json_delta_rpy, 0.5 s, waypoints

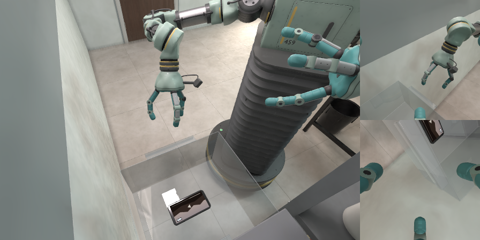R 485 -369 272, 47 16 -87, 85 -35 39, 99, tips 0 -58 146, 50 29 147, -50 29 147. L 505 -114 534, 3 -100 -7, -92 -6 38, 142, tips 0 82 147, 71 -41 147, -71 -41 147. Camera 862 -195 736, -61 -22 -76, -34 94 0

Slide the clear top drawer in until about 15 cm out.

{"right": {"position": {"x": 40.0, "y": 17.1, "z": -61.3}, "rotation": {"roll": 0.1, "pitch": -0.4, "yaw": 0.6}, "grip": 0.57, "thumb": {"thumb_x": 0.0, "thumb_y": 4.7, "thumb_z": 0.1}, "index": {"index_x": -4.0, "index_y": -2.5, "index_z": -0.3}, "middle": {"middle_x": 4.0, "middle_y": -2.5, "middle_z": -0.3}}, "left": {"position": {"x": -0.1, "y": 0.0, "z": 0.1}, "rotation": {"roll": -0.1, "pitch": -0.1, "yaw": 0.0}}}
